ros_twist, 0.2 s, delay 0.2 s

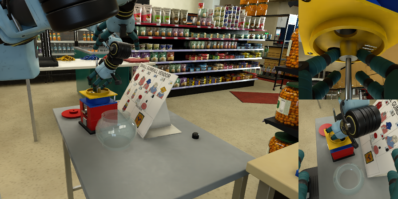R 364 -99 396, 16 73 -66, 98 -21 0, 112, tips 19 -70 129, 19 69 130, -19 69 130, -19 -70 129. L 359 141 195, -30 59 -75, -90 -45 0, 22, tips 19 19 131, 19 -19 131, -19 -19 131, -19 19 131. Base. Camera 81 -807 432, 49 82 -30, 87 -50 3

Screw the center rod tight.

right_twist: {linear: {x: 0.000, y: 0.000, z: 0.000}, angular: {x: 0.00, y: 0.00, z: 0.00}}
right_gripper: {position: 0.112}
right_thumb: {thumb_x: 0.000, thumb_y: 0.000, thumb_z: 0.000}
right_index: {index_x: 0.000, index_y: 0.000, index_z: 0.000}
right_middle: {middle_x: 0.000, middle_y: 0.000, middle_z: 0.000}
right_ring: {ring_x: 0.000, ring_y: 0.000, ring_z: 0.000}
left_twist: {linear: {x: 0.000, y: 0.000, z: 0.000}, angular: {x: 0.00, y: 0.00, z: 0.00}}
left_gripper: {position: 0.024}
left_thumb: {thumb_x: 0.000, thumb_y: 0.000, thumb_z: 0.000}
left_index: {index_x: 0.000, index_y: 0.000, index_z: 0.000}
left_middle: {middle_x: 0.000, middle_y: 0.011, middle_z: 0.000}
left_ring: {ring_x: 0.000, ring_y: -0.005, ring_z: 0.005}
cmd_vel: {linear: {x: 0.000, y: 0.000}, angular: {z: 0.00}}
